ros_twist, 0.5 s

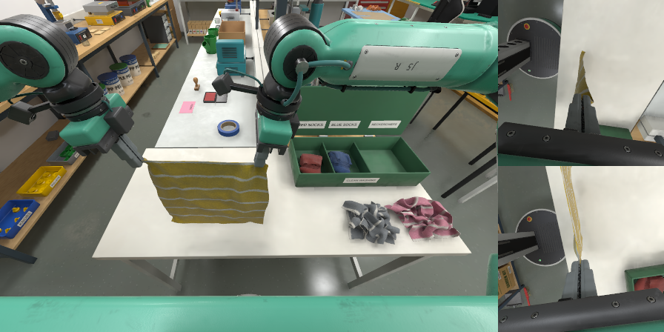R 408 -22 335, -1 17 -99, 100 0 -1, 2. L 406 239 337, 0 -17 -99, 100 1 0, 2. Base. Head 0 49. Camera 133 1 630, 66 0 -75, 0 -100 0

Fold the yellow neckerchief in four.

right_twist: {linear: {x: 0.023, y: 0.004, z: -0.047}, angular: {x: 0.00, y: 0.08, z: 0.01}}
right_gripper: {position: 0.005}
left_twist: {linear: {x: 0.025, y: -0.006, z: -0.049}, angular: {x: 0.00, y: 0.09, z: 0.00}}
left_gripper: {position: 0.000}
cmd_vel: {linear: {x: 0.000, y: 0.000}, angular: {z: 0.000}}
head: {pan: 0.00, tilt: 0.00}
